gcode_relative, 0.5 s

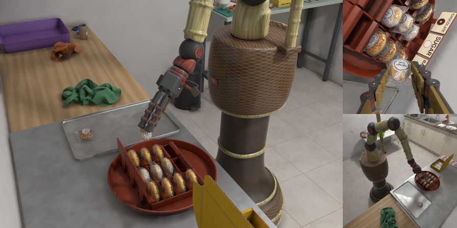R 643 327 137, 65 22 -72, 52 57 64, 43. Base. Camera 980 1226 778, -36 -77 -53, -91 43 -1

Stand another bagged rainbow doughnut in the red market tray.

G91 G1 X-53.6 Y78.0 Z-12.3 A-26.0 B-1.3 C34.4 S42.6
